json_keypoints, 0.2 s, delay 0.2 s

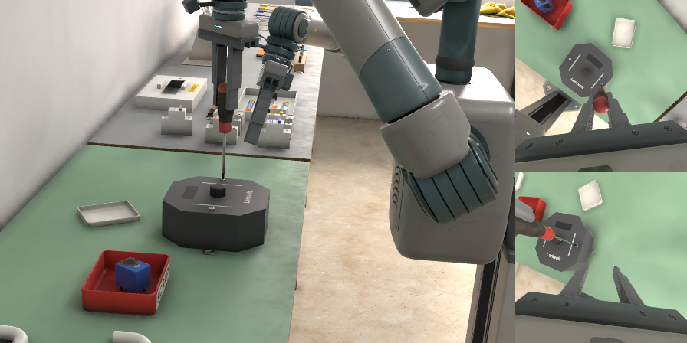R 416 -295 975, 24 33 -91, 15 -94 -31, 58. L 461 -176 1086, 0 0 -100, 73 -68 0, 28. Base. Camera 277 1380 1512, 7 -94 -34, -99 -9 5
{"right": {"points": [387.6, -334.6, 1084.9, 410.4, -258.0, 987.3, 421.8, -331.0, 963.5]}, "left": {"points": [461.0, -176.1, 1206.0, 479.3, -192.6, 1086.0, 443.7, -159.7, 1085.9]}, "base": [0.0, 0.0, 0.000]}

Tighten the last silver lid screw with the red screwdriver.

{"right": {"points": [388.4, -334.2, 1084.8, 411.2, -257.7, 987.2, 422.5, -330.8, 963.4]}, "left": {"points": [463.8, -177.7, 1202.9, 461.9, -187.6, 1082.9, 465.5, -167.8, 1082.9]}, "base": [-0.1, 0.2, 0.000]}
